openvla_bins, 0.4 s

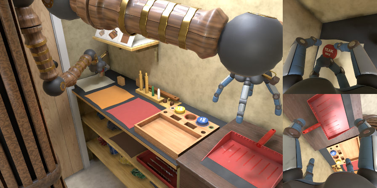R 390 40 881, 5 89 46, -86 -20 47, 195, tips 0 -110 179, 109 0 179, 0 109 179, -109 0 179. L -311 -186 1796, 8 24 97, 100 -2 -8, 51, tips 0 33 179, 50 0 179, -1 -38 185, 26 0 114. Base. Camera 1531, -5 -89 -46

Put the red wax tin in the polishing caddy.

128 128 128 128 128 128 255 128 128 128 128 128 128 128 128 128 128 128 128 149 144 67 130 139 134 46 128 128 128 128 128 128 128 128 128 128 128 128 128 128 128
